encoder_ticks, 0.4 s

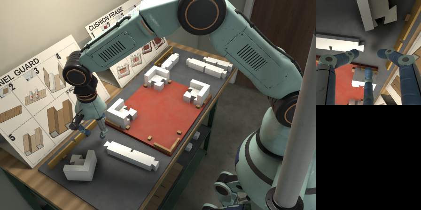R joints -29 34 84 -5 56 48, 478 275 112, -1 -1 -100, 96 -28 -1, 43, tips 0 -30 147, 25 15 147, -25 15 147. Torso joints 255. Base. Camera -5 645 782, 39 -60 -70, -85 -53 -1
1714,2435,2999,1986,2679,2599,43,0,-30,147,25,15,147,-25,15,147,255,0,0,2048

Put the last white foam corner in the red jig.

1624,2469,2948,1977,2702,3159,43,0,-30,147,25,15,147,-25,15,147,255,0,0,2048
